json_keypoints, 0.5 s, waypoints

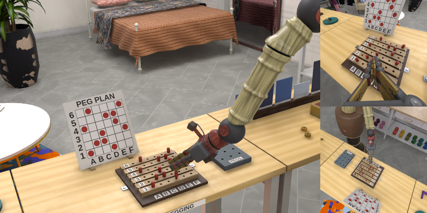R 538 490 88, 69 30 -66, 40 -92 0, 0. Camera -404 1189 851, 75 -52 -41, -59 -81 -5
{"arm": {"points": [456.2, 453.7, 167.4, 534.4, 498.9, 87.8, 542.3, 480.6, 87.7]}}

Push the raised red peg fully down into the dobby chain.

{"arm": {"points": [452.3, 448.3, 141.4, 530.5, 493.8, 62.0, 538.6, 475.1, 61.9]}}
